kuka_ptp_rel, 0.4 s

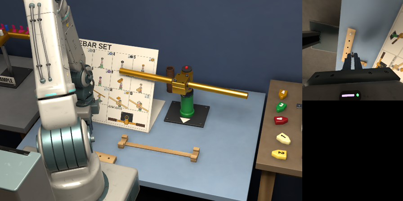R joints -30 33 -9 137 27 11 69, 373 126 894, 1 0 -100, 96 29 1, 9. Torso joints 606. Base. Camera -553 -461 1860, 73 28 -63, 31 -95 -6

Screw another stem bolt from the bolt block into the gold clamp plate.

PTP_REL {A1 10.37, A2 -8.38, A3 0.28, A4 -4.52, A5 -16.14, A6 12.00, A7 -24.08}
GRIP(0.0)
